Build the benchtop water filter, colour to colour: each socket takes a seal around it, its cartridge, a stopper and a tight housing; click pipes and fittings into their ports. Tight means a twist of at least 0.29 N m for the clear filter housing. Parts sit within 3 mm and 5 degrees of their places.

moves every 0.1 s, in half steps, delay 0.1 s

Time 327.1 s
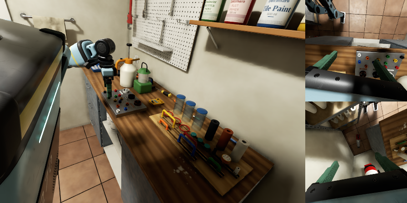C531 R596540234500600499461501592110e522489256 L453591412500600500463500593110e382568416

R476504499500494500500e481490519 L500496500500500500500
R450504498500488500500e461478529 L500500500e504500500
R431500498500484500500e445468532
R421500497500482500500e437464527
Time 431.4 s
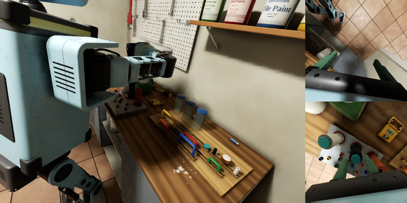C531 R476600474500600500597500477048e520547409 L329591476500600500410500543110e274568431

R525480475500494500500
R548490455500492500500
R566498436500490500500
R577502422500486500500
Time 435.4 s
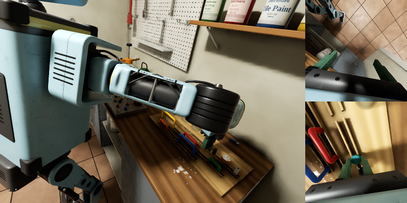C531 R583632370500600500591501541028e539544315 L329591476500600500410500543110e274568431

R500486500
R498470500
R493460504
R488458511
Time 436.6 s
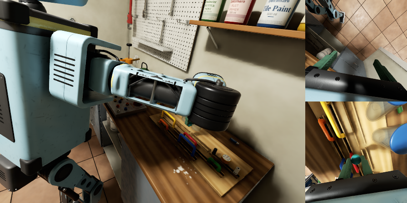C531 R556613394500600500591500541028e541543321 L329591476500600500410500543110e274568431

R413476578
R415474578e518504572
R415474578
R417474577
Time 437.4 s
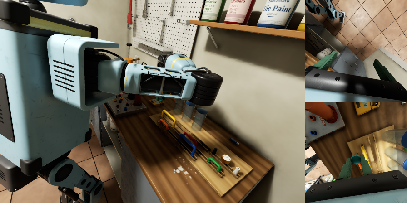C531 R518601428500600499591500541028e545546359 L329591476500600500410500543110e274568431

R417474577e479492604
R416478575500500502500e470494603
R425486569e468496593
R435496562
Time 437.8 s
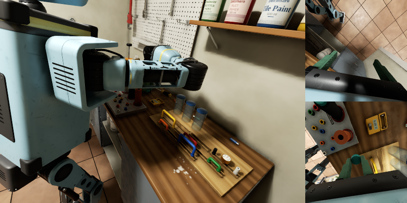C531 R497596447500600499591500541028e539544382 L329591476500600500410500543110e274568431

R451504543
R468502529
R487504514
R497504503
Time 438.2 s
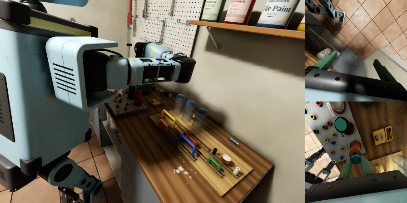C531 R489597454500600500591500541028e535545391 L329591476500600500410500543110e274568431

hold
hold
hold
R501504498
R501508496
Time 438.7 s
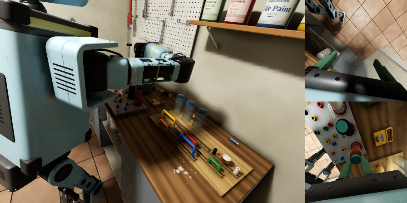C531 R490597454500600500591500541028e535545391 L329591476500600500410500543110e274568431

R501510496
R500510498
R500512498
R500512500
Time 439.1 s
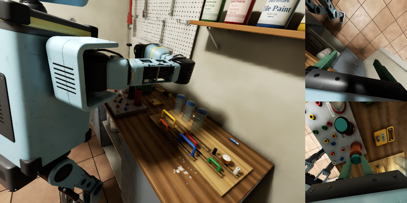C531 R490599453500600500591500541028e535546390 L329591476500600500410500543110e274568431

R500512500
R500512500
R500514498
R501518498
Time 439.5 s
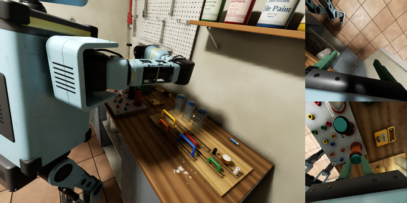C531 R489601453500600500591500541028e535547390 L329591476500600500410500543110e274568431

R501520498
R501522498
R501524498
R501526498
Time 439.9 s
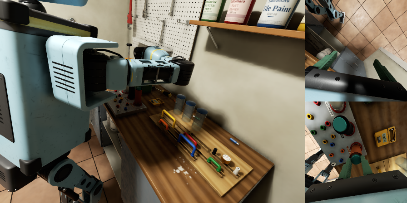C531 R489602453500600501591500541028e535548390 L328591476500600500410500543110e274568431

R501530498
R501534498
R502502501498500500500
R502502500 L503500503
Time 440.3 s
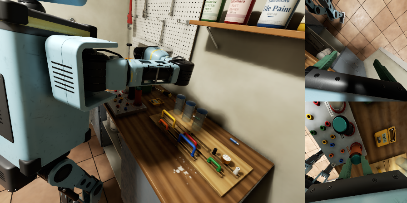C531 R490602453500600500591500541028e535548390 L328591476500600500410500543110e274568431

hold
hold
hold
hold
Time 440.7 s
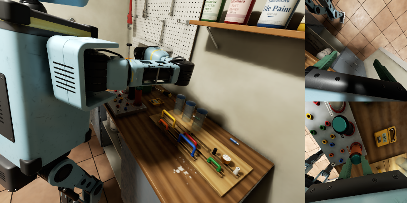C531 R490602453500600500591500541028e535548390 L329591476500600500410500543110e274568431

R500502498498500500520
hold
hold
hold
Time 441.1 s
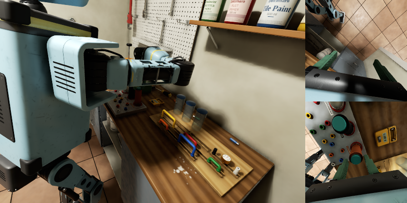C531 R490603453499600500591501541048e535548390 L329591476500600500410500543110e274568431

R500494500
R500482500
R504472501
R514472498500498500500
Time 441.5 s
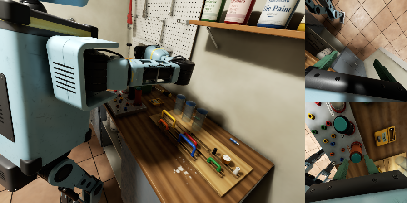C531 R490599453499600500591501541048e535546390 L329591476500600500410500543110e274568431

R530478496500494500529
R558490493500490500500
R584502491500486498500
R604506488500484498500
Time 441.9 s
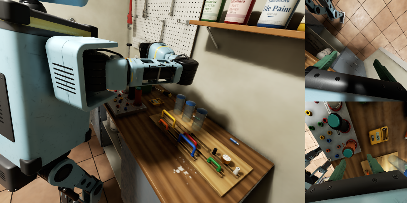C531 R502596452500600500588500548077e538545383 L329591476500600500410500543110e274568431

R616506487500482500500
R618508486500480500500
R618508486500480500500
R618508486500480500500e509494469
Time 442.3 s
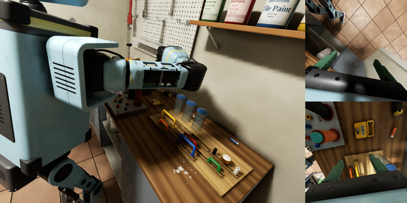C531 R528598449499600499580501560077e542546373 L329591476500600500410500543110e274568431

R616508487500480498500
R611506488500480498500
R596508490500484498500
R568504493500488498500
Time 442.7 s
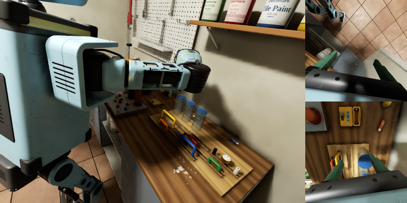C531 R554599446500600499570501571077e543545370 L329591476500600500410500543110e274568431

R540502496500492500500
hold
R502500500
hold
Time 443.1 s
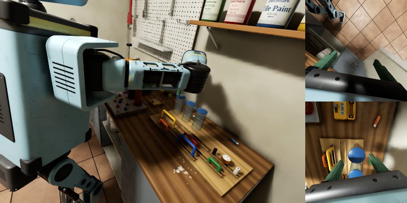C531 R557599446500600499568501573077e543545370 L329591476500600500410500543110e274568431

hold
R502516501
R503536503501500498500
R502556501
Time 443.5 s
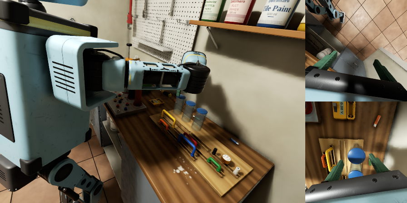C531 R558603446500600499568500573077e543546370 L329591476500600500410500543110e274568431

R502566500
R500558500
R500542502
R500522502
